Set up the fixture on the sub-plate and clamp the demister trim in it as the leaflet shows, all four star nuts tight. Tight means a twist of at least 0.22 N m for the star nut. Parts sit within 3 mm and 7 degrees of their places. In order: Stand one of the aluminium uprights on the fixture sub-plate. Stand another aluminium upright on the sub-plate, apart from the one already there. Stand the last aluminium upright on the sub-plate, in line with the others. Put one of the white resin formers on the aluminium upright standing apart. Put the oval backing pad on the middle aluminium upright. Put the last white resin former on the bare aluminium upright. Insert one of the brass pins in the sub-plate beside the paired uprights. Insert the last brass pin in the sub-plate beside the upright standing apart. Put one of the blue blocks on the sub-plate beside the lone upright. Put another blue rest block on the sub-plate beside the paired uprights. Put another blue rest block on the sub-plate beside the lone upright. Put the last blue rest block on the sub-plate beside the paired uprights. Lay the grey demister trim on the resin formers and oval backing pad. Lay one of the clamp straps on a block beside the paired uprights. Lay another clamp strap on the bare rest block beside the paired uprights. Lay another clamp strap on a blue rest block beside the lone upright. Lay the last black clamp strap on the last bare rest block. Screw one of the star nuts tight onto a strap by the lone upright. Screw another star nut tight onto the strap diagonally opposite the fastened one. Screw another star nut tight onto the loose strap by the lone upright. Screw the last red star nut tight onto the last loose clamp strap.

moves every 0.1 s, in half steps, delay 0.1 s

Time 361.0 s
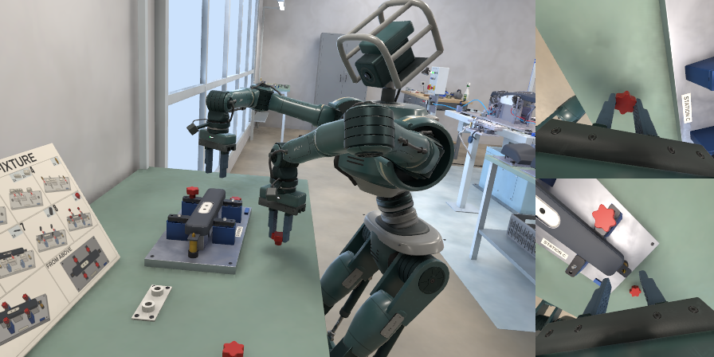C516 R468588558499600500416499554049e496535628 L514609498500600499417500556030e548528437

R523500534500390498500 L432422500500454500500
R524500535502390499500 L403442499500432500500
R523504534502392499500 L391466500500422500500e457482549
R523510534500392498500 L393488501500424500500e452492552
R523526534500392498500 L414504500500440502500e461504542
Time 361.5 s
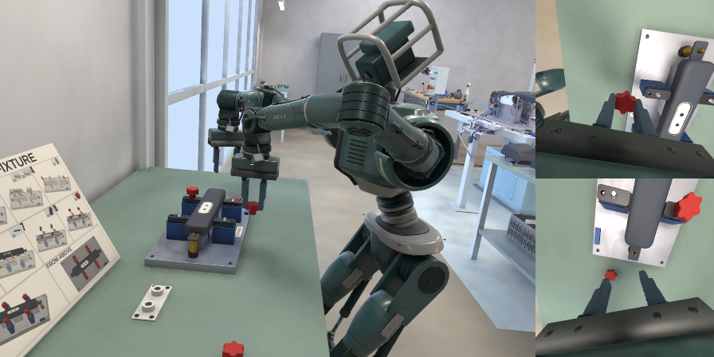C516 R474588568499600500411499454049e499538639 L494591498501600499400501509030e543519445

R524548535500390498500 L445516499500460502500e473510528
R523566532500394498500 L472518497500478502500
R522572530500402500500 L486510499500490502500
R519564525500420500500e515522524 L494504501
R512544517500448500500 L498502500
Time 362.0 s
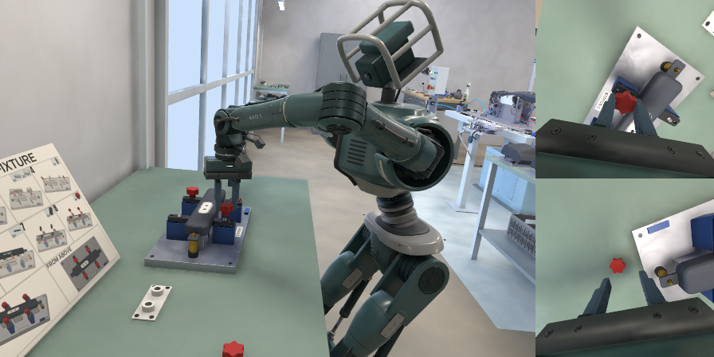C516 R480602577500600499491499400049e504547650 L480593497500600499403500474030e536521452

R506526510502470500500 L500502498500500500500
hold
L500500500
hold
hold
hold
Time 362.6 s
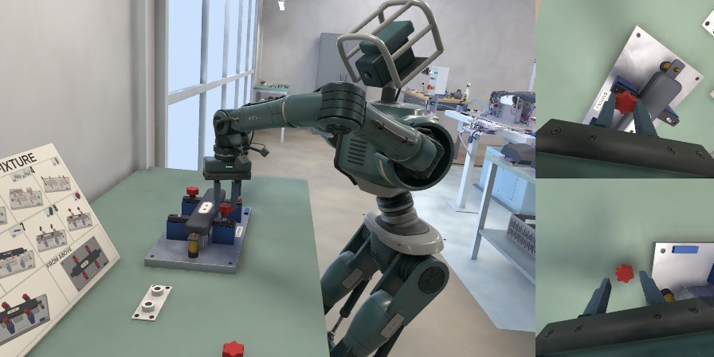C516 R481608580500600500517500402049e505549652 L480593497500600499403500474030e536521452

hold
R498500500
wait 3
L500500502500490500500
L500502502500482500500
L500506502500488500500
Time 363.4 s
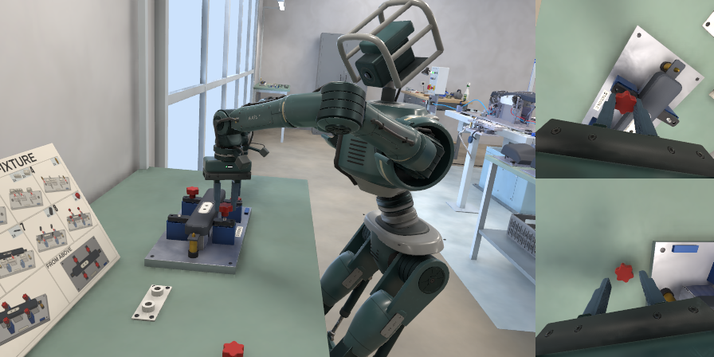C516 R481608580500600500517500401049e505549651 L480593498500600499404500471030e536521452

L500510500500496500500
L500512500
L500510500500508500500
L500506500500550500500
L500504500500592500500e500514492
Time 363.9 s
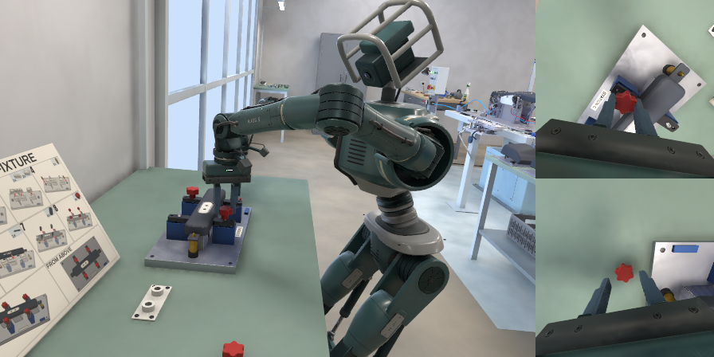C516 R481608580500600500517500401049e505549651 L480596498501600499405500468030e535522452

L500504500500612500500
L500504500500618500500e500518490
L500504500502618500500
L500502500502618500500e500516492
L498502500500618500500
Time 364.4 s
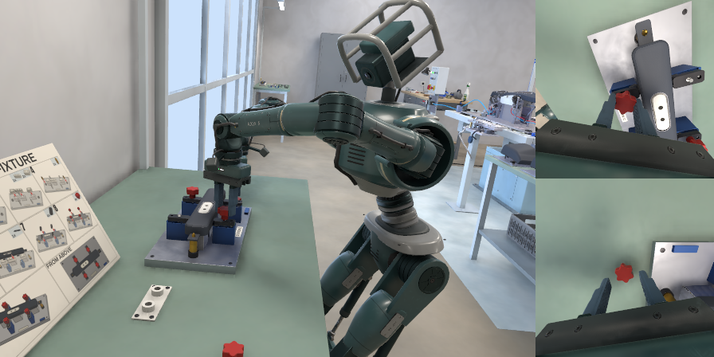C516 R481608580500600500517500401049e505549651 L480596498500600499422501562030e535527450

L498502500500620500500e499516494
L498502501502618500500
L498502501500616500500e499514496
L498502501500618500500
L500502502502616500500e499512496
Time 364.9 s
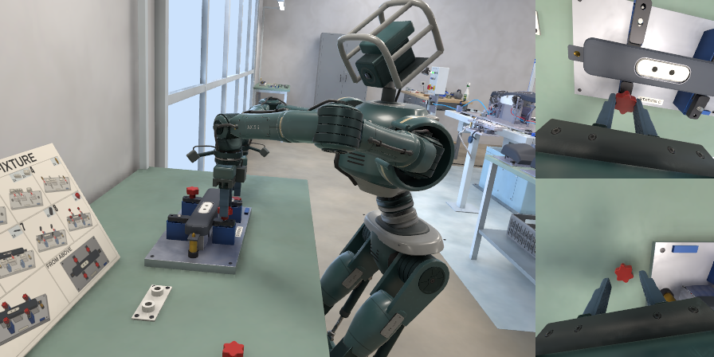C516 R481608580500600500517500401049e505549651 L480596497500600499522501598030e535530448

L500502502502616500500
L500502502500616500500e499512498
L499502504500618500500
L499502504500618500500e498510500
L499502504500616500500
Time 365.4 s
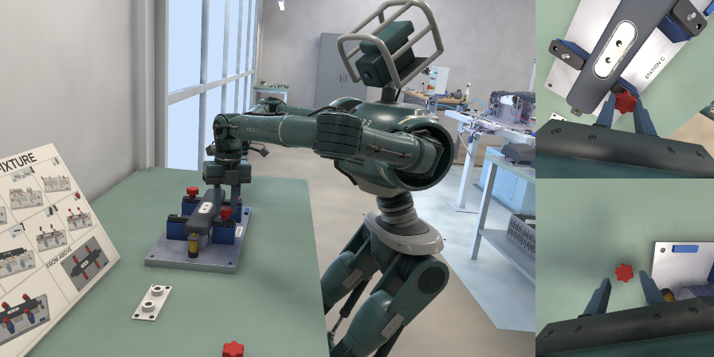C516 R481608580500600500517500401049e505549651 L480596497500600499597500524030e535534447

L501502504500618500500e498510500
L501502504500616500500
L501502504500616500500e498508500
L501502502500616500500
L501502502500616500500e498510500
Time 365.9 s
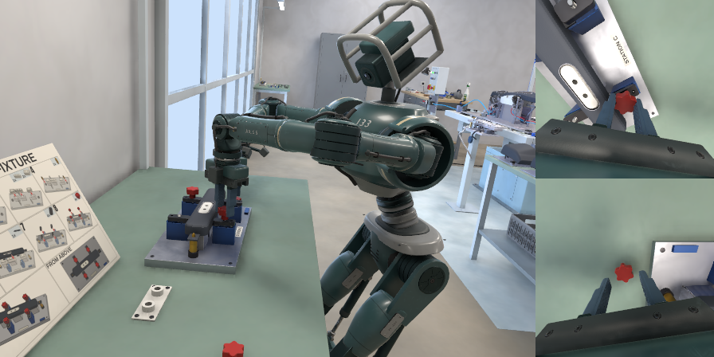C516 R481608580500600500517500401049e505549651 L480596497501600499564499423030e534536447

L501502502500614500500
L501502502500608500500e498506501
L501502502500568500500
hold
L502502500500504500500
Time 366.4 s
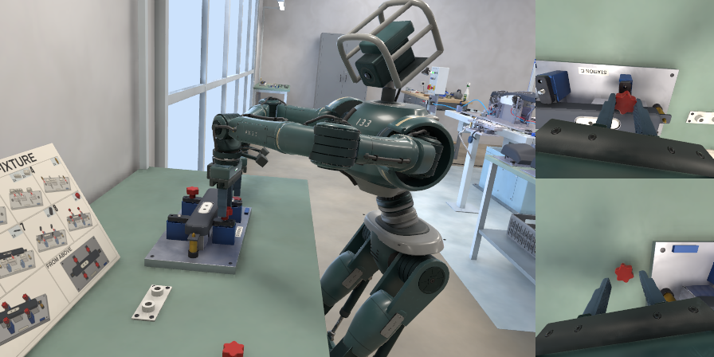C516 R481608580500600500517500401049e505549651 L480596497501600499475499403030e534538447

hold
hold
L502502500500498500514
hold
hold
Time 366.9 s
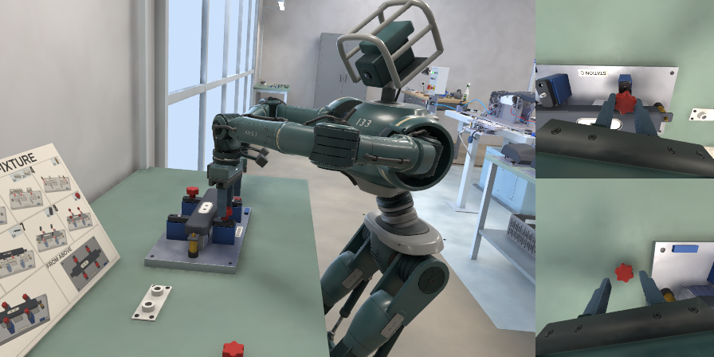C516 R481608580500600500517500401049e505549651 L480596498501600499473499404035e534538447

L500500500
L500500500500492500500
L500498500500452500500
L500498500500408500500e502490500
L500498500500390500500
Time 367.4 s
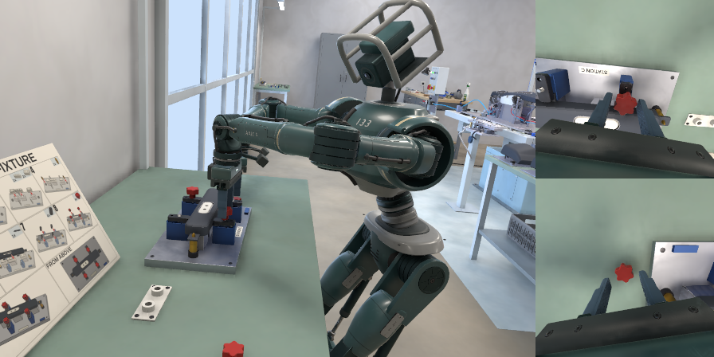C516 R481608580500600500517500401049e505549651 L480596498501600499490499401044e534538447

L500500502500386500500
L500502500500388500500e499488504
L500500500500386500500
L500498500500384500500
L500500500500386500500e502492500
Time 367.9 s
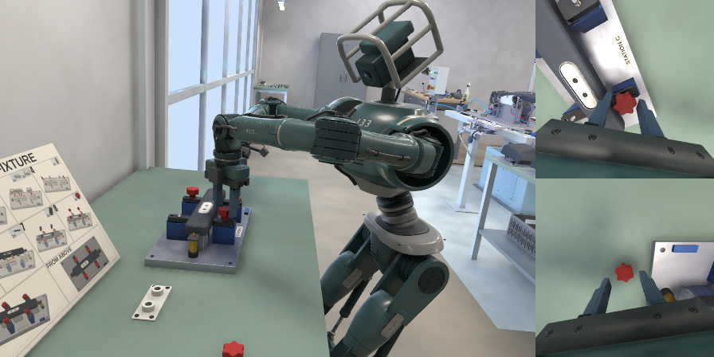C516 R481608580500600500517500401049e505549651 L480596498501600499582499443044e534535447

L500500500500386500500
L500500500500388500500e501488502
L500500500500386500500
L500500500500386500500
L500502500502386499500e501488502
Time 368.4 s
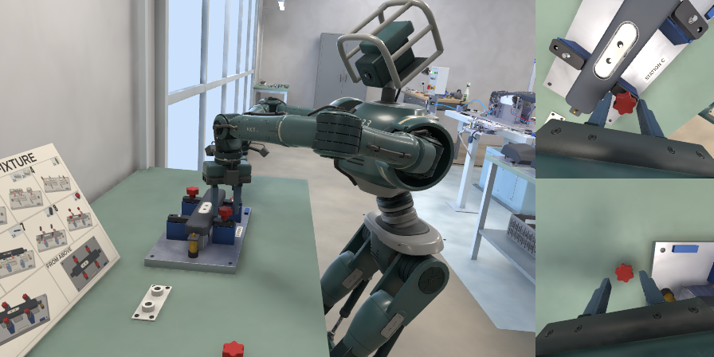C516 R481608580500600500517500401049e505549651 L480596498500600499588500547044e535533448

L500500500502386500500
L500498500500386500500
L500500500500386498500e501486504
L498500500500386500500
L500500500500386500500
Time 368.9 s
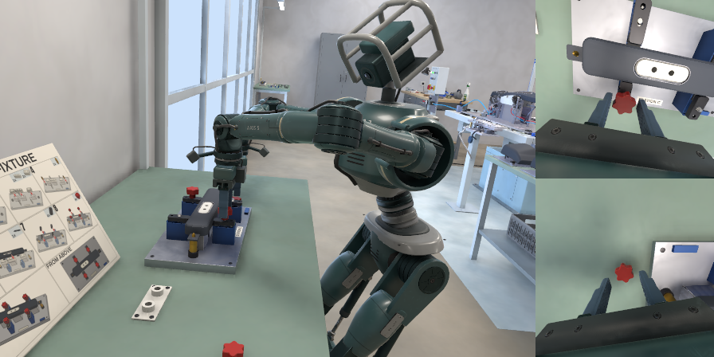C516 R481608580500600500517500401049e505549651 L480596498500600500499500600044e535530448

L502500500500388500500e501484506
L500500498500386500500
L500500500500388500500e502482507
L500500500500386500500
L498498500500386500500
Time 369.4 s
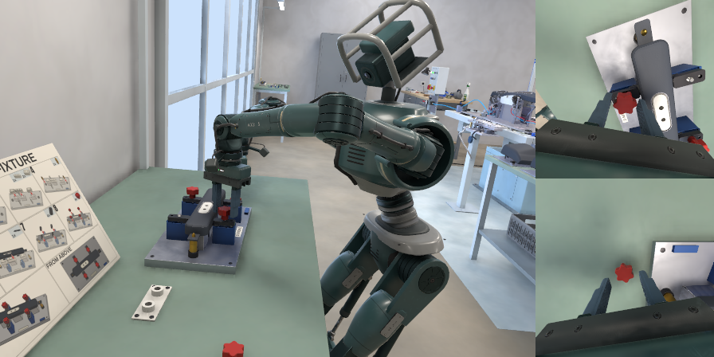C516 R481609580500600500517500401049e505549651 L480596498500600499411501545044e535526450

L500500500500394500460e502484507
L500500500500436500460
L500500500500476500460
L500500500500496500467
hold
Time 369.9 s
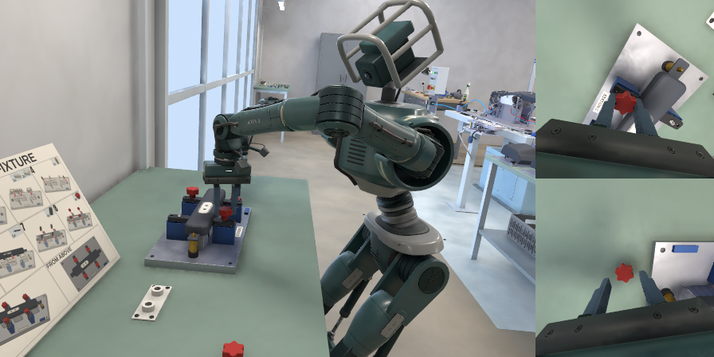C516 R481608580500600500517500401049e505549651 L480596498500600499403500474030e535523452

hold
L500500500500510500500
L500500500500550500500
L500500500500592500500e500514492
L500500500500610500500
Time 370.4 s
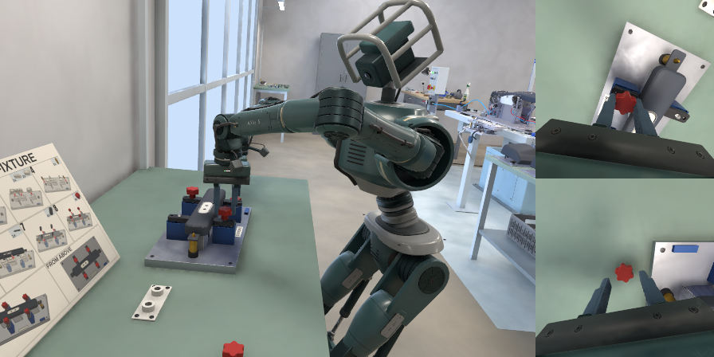C516 R481608580500600500517500401049e505549651 L480596498500600499400500501030e535524451

L500500500500612500500e499514494
L500500500500614500500
L500500500500612500500e499514494
L500500500500614500500
L500500500500616500500e499512496
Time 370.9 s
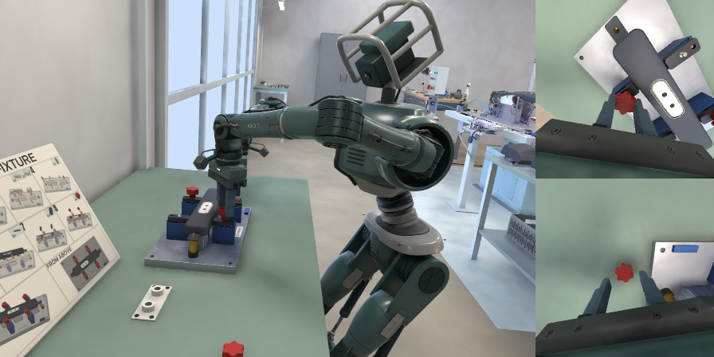C516 R481608580500600500517500401049e505549651 L480596498500600499453501588030e535528449

L500500502500614500500
L500500502500616500500
L500500502500612500500e499510498
L500500502500614500500
L500500502500614500500e499510498
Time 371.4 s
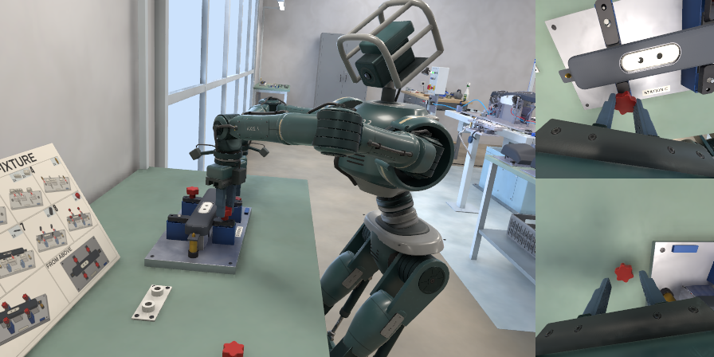C516 R481608580500600500517500401049e505549651 L480596497500600499557500582030e535532448

L500500502500612500500
L500500502500612500500e498508500
L500500502500616500500
L500500502500614500500
L501500502500614500500e498510500
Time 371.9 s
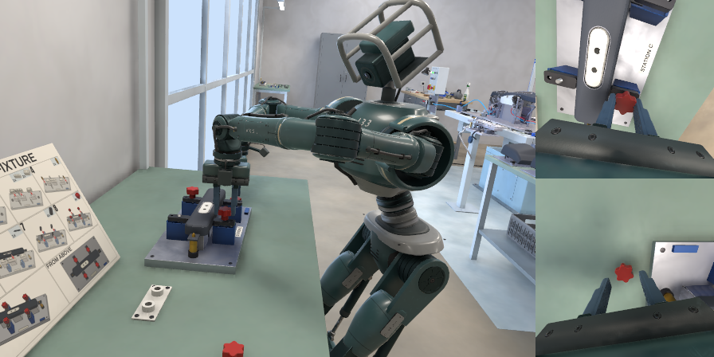C516 R481608580500600500517500401049e505548651 L480596497501600499599499488030e534535447

L501500502500616500500
L501500502500614500500e500502500
L501500502500614500500
L501500502500614500500
L501500502500614500500e500506498
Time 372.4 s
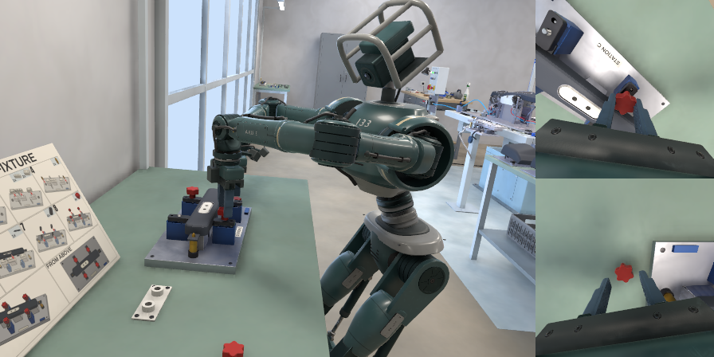C516 R481608580500600500517500401049e505549651 L480596497501600499535499406030e534537447

L501500502500604500500
L501500502500566500500
hold
hold
hold
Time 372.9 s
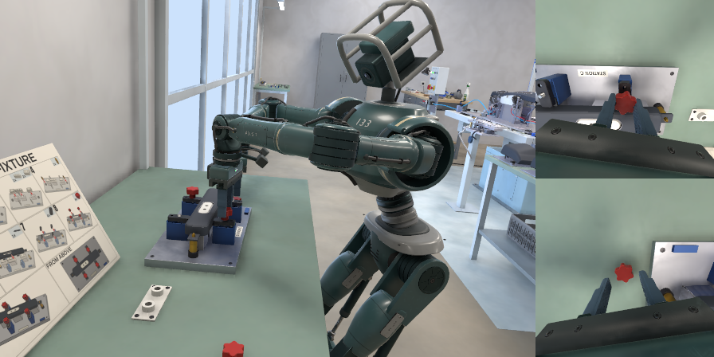C516 R481608580500600500517500401049e505549651 L480596497501600499474499404030e534539447

L501500502500500500514
hold
L500500500
hold
L500500498500474500500
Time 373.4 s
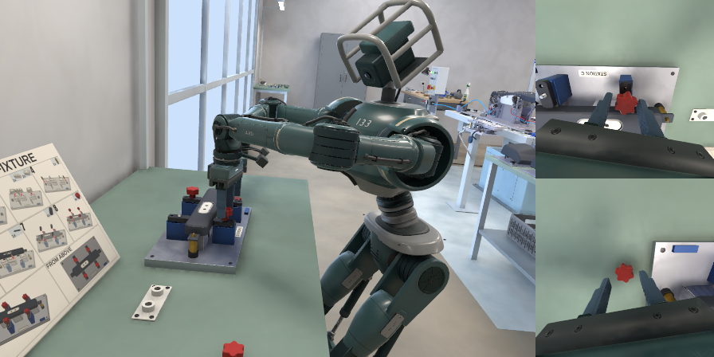C516 R481608580500600500517500401049e505549651 L480596498501600499473499404044e534539447

L500500500500426500500e502494499
L500500500500396500500
L500500500500388500500e502490500
L500500500500386500500
L500500500500386500500
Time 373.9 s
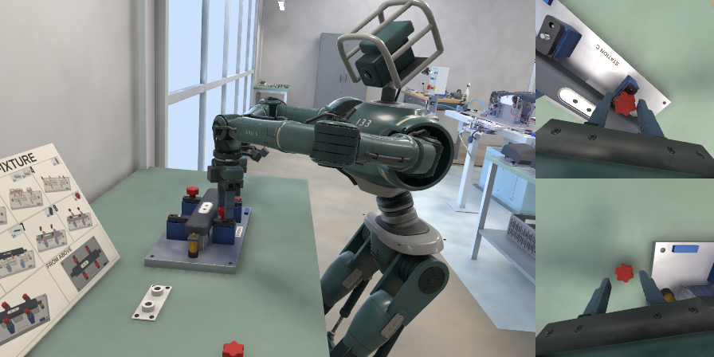C516 R481609580500600500517500401049e505549651 L480596498501600499551499414044e534537447

L500500500500386500500e502488500
L500500500500386500500
L500500500500386500500
L500500500500384500500e501490502
L500500500500388500500
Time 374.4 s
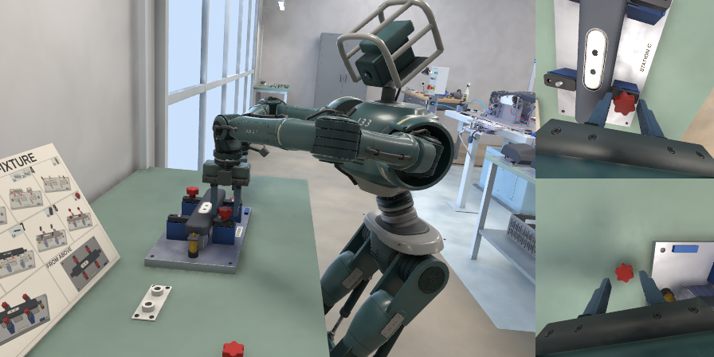C516 R481609580500600500517500401049e505548651 L480597498501600499600500506044e534535447

L500500500500388500500e501486502
L500500500500386500500
L500500500500386500500
L500500500502386500500e501490502
L500500500502386500500
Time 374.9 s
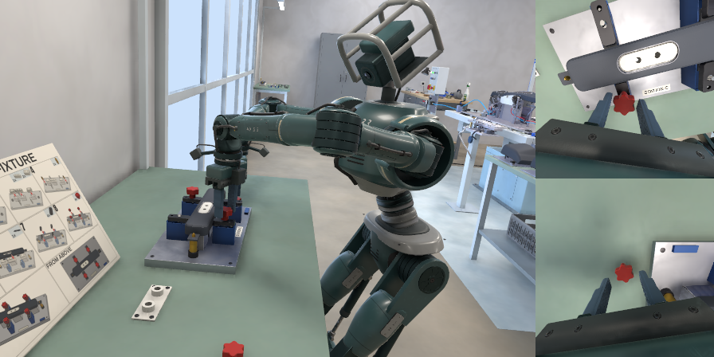C516 R481609580500600500517500401049e505548651 L480596498500600499541501591044e534532448

L500500500500386500500e501484506
L500500500500386498500
L500498500500388500500e501484506
L500500500500386500500
L500500500500388500500e503484505
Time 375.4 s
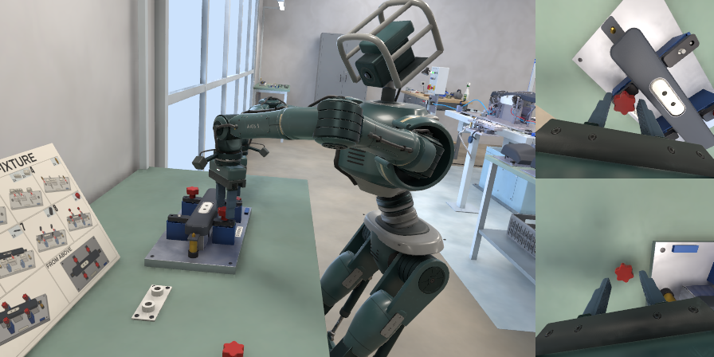C516 R481608580500600500517500401049e505549651 L480596498500600499439501579044e535528449

L500500498500386500500
L500500500500386500500e502482507
L500500500500386500500
L500500500500412500460
L500500500500460500460
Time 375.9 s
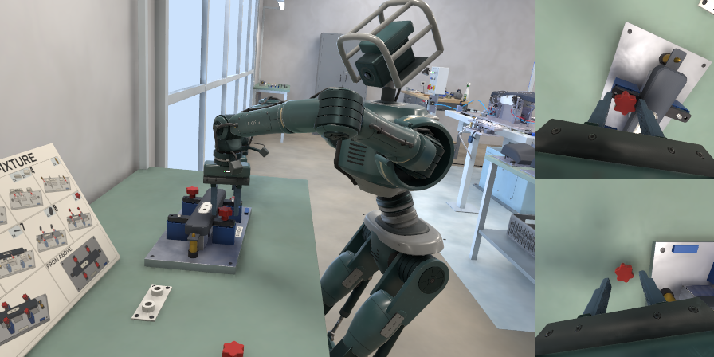C516 R481608580500600500517500401049e505548651 L480596498501600499401500484044e535524451

L500500500500490500460
hold
hold
hold
L500500500500526500500
L500500500500572500500e501506494
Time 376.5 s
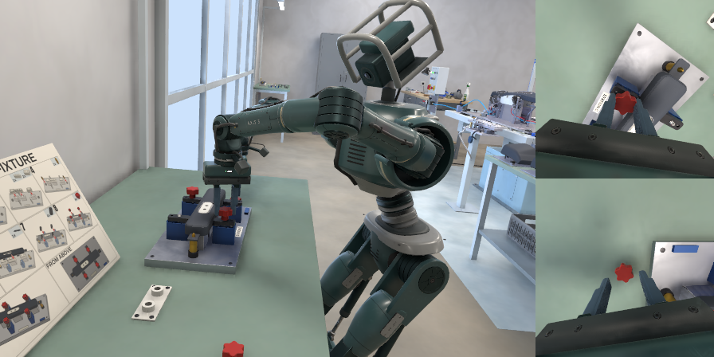C516 R481608580500600500517500401049e505549651 L480596498501600499403500475030e535523451

L500500500500604500500
L500500500500614500500
L500500500502612500500e499514494
L500500500500616500500
L500500500500614500500
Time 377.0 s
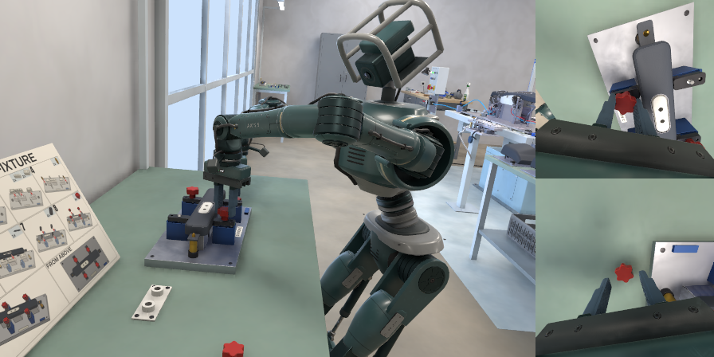C516 R481609580500600500517500401049e505549651 L480596498500600499421501561030e535527450

L500500500502614500500e499512496
L500500502500612500500
L500500502500614500500
L500500502500614500500e499512496
L500500502500614500500
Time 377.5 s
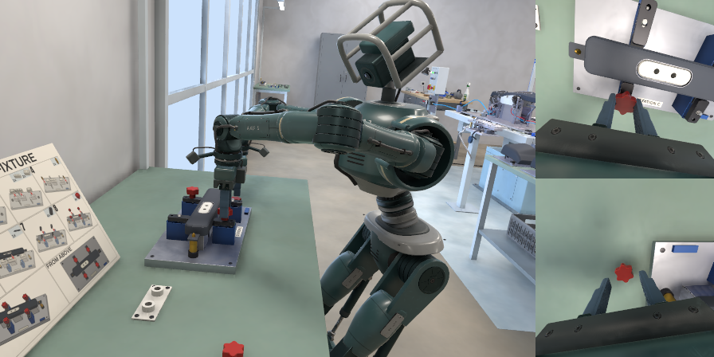C516 R481608580500600500517500401049e505549651 L480597497500600499517501599030e535531448

L500500502500614500500
L500500502500614500500e498510500
L500500502500614500500
L500500502500612500500e498508500
L500500502500614500500
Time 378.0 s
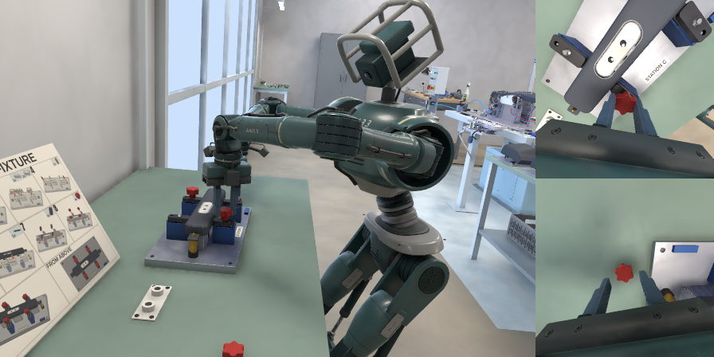C516 R481609580500600500517500401049e505549651 L480597497500600499595500531030e534534447

L501500502500614500500e498508500
L501500502500614500500
L501500502500614500500e498506501
L501500502500614500500
L501500502500614500500
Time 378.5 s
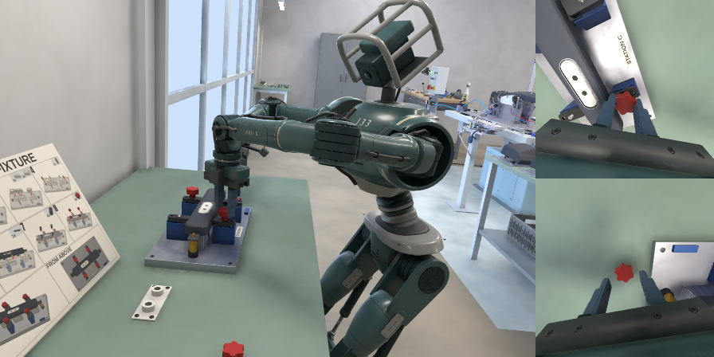C516 R481609580500600500517500401049e505549651 L480597497501600499571499430030e534537447

L501500502500614500500e500506498
L501500502500616500500
L501500502500590500500
L501500502500540500500
L501500502500510500500
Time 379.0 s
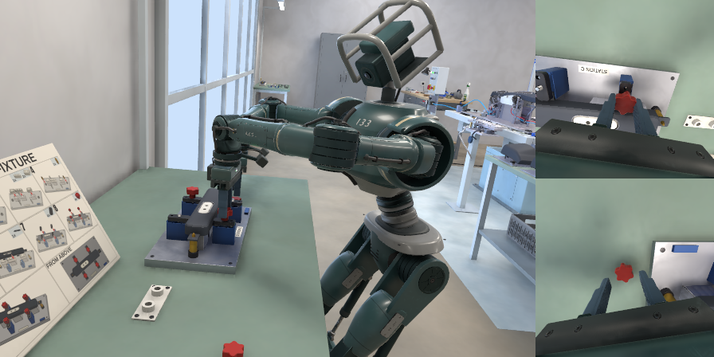C516 R481608580500600500517500401049e505549651 L480597497501600499478499402030e534539447

hold
hold
L501500502500500500514
hold
L502500500500498500500
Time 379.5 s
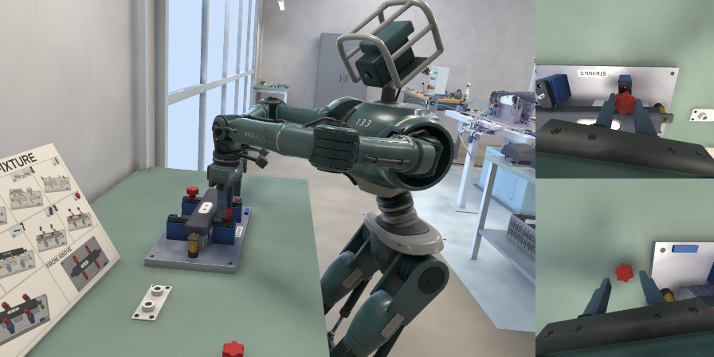C516 R481608580500600500517500401049e505549651 L480597497501600499473499404031e534539447

L500500500
L500500500500474500500e502490500
L500500500500428500500
L500500500500396500500
L500500500500386500500e500492502
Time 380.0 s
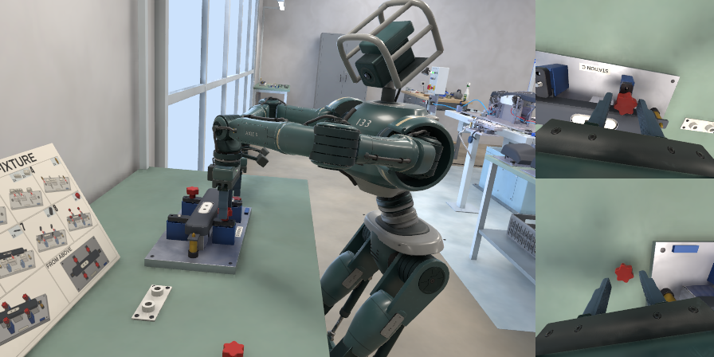C516 R481609580500600500517500401049e505549651 L480597498501600499499499400044e534538447

L500500500500386500500
L500498500500386500500
L500500500500384500500e502490500
L500500500500386500500
L500500500500388500500e501488502
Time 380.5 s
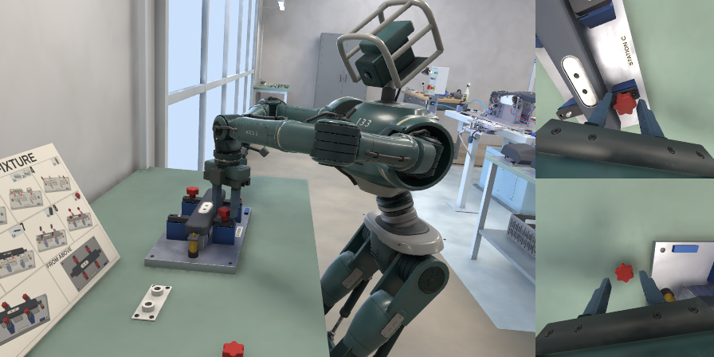C516 R481608580500600500517500401049e505548651 L480597498501600499588499453044e534536447

L500500500500386500500
L500500500500386498500
L500500500500386500500e501488502
L500500498500386500500
L500500500500386500500e501486502
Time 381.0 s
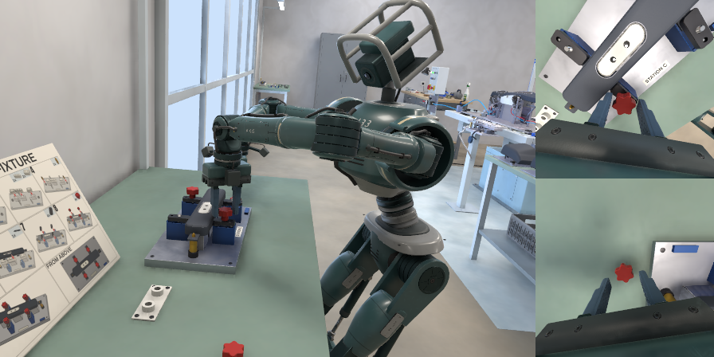C516 R481608580500600500517500401049e505549651 L480597498500600499583500556044e534533448

L498500500500384500500
L498500500500388500500
L500500500502386500500e503486503
L500500500502386500500
L502498500500386500500
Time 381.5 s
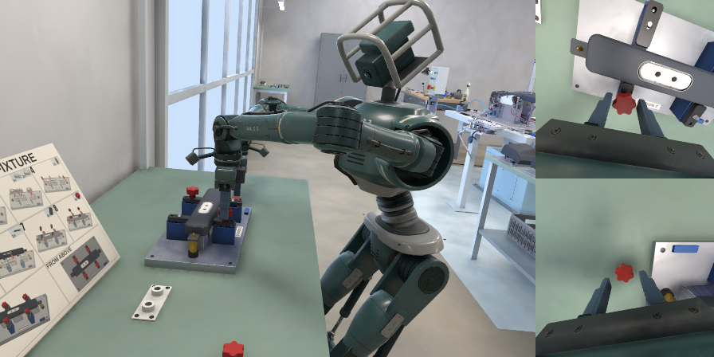C516 R481609580500600500517500401049e505549651 L480597498500600499488501599044e535530448

L500500500500388500500e501484506
L500500500500386500500
L500500500500384500500e500482508
L500500500500386500500
L500500498500386500500
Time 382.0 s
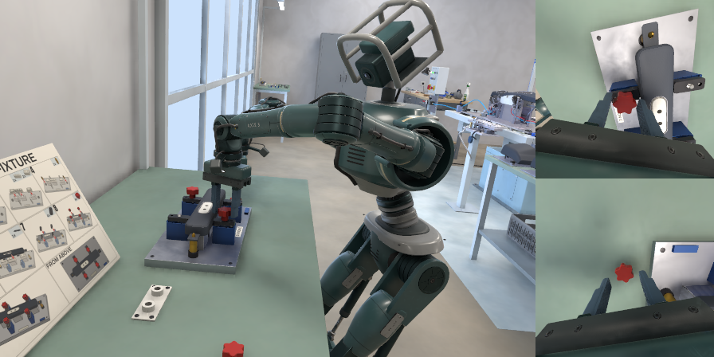C516 R481608580500600500517500401049e505549651 L480597498500600499406500535044e535526450

L500500498502412500460e503486505
L500500500502460500460
L500500500500490500460
hold
hold
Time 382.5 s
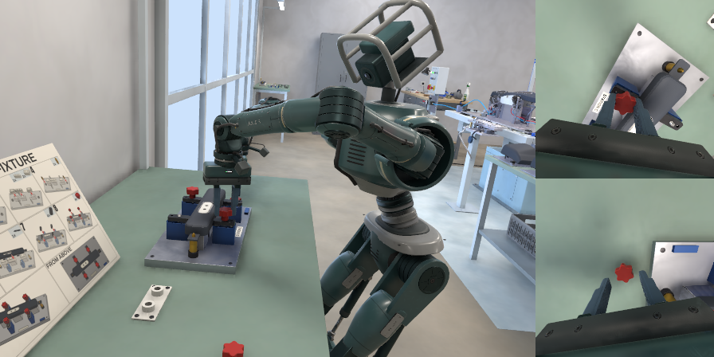C516 R481608580500600500517500401049e505549651 L480597498500600499403500474030e535523451

hold
L500500500500528500500
L500500500500574500500
L500500502500604500500e497514495
L500500502500612500500
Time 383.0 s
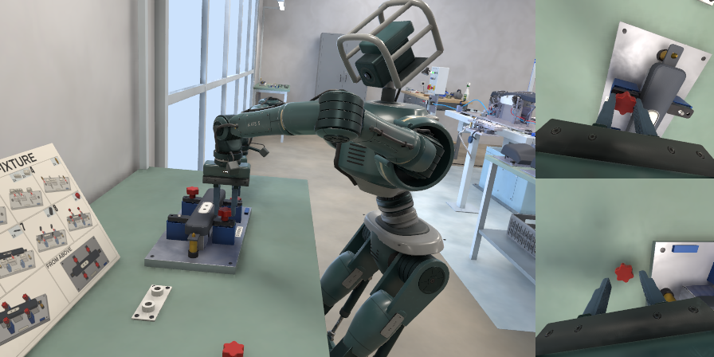C516 R481608580500600500517500401049e505549651 L480597497500600499401500511030e535525450

L500500502500612500500
L500500500500614500500e499512496
L500500502500614500500
L500500502500614502500
L500500502500614502500e499512496
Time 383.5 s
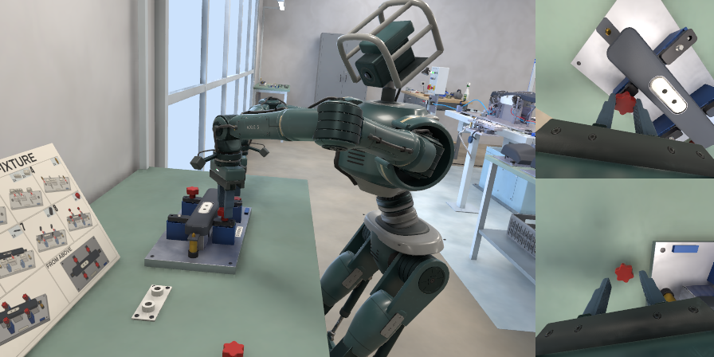C516 R481608580500600500517500401049e505549651 L480597497500600499463501593030e535529449

L501500502500616502500
L500500502500616502500
L500500502500614502500e499512498
L500500502500614502500
L500500502502614500500e501508496
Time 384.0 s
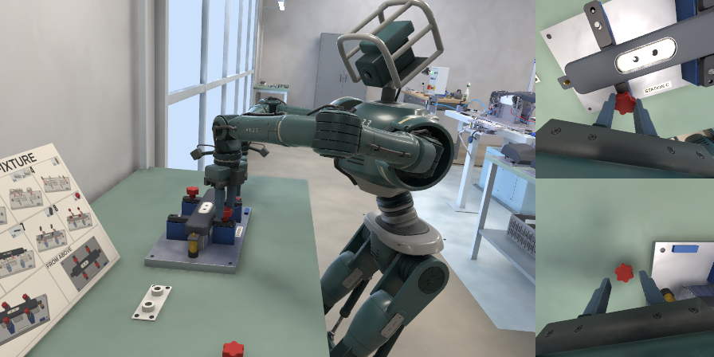C516 R481609580500600500517500401049e505549651 L480597497501600499566500575030e534533448

L500500502502614500500
L500500502502614500500
L500500502502612500500e500506498
L500500502502616500500
L500500502502614500500
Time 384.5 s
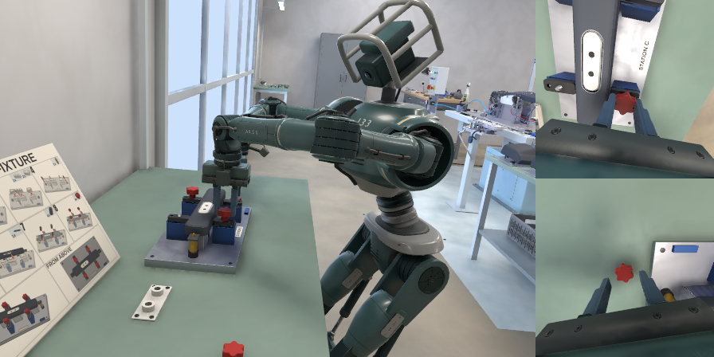C516 R481608580500600500517500401049e505549651 L480597497501600499597499477030e534535447

L500500502502614500500e500506498
L500500502502614500500
L500500502502614500500
L500500502500614500500e500506498
L500500502500614500500
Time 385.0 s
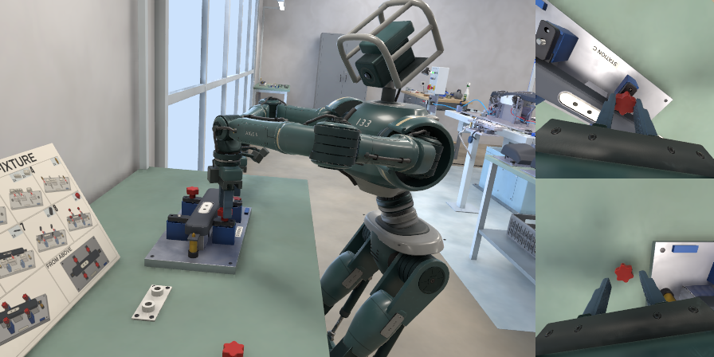C516 R481608580500600500517500401049e505549651 L480597497501600499524499403030e534538447

L500500502500588500500
L500500502500542500500
hold
hold
L500500502500500500514
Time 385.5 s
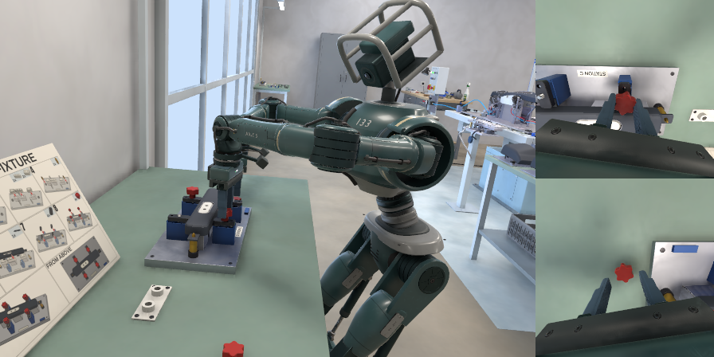C516 R481608580500600500517500401049e505549651 L480597497500600499474499404030e534539447

hold
hold
hold
L500500498500490500500
L500500500500450500500
